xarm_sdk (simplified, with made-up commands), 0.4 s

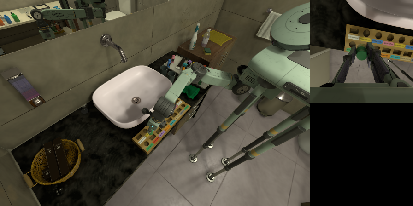R 320 656 160, 19 7 -98, 37 -93 1, 28. Base. Camera 38 905 864, 46 -42 -78, -60 -80 7
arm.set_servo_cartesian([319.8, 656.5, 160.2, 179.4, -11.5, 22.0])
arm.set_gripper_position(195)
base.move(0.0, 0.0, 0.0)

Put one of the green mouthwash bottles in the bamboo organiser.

arm.set_servo_cartesian([305.6, 696.0, 108.1, 180.1, -12.0, 22.0])
arm.set_gripper_position(162)
base.move(0.0, 0.1, 0.0)
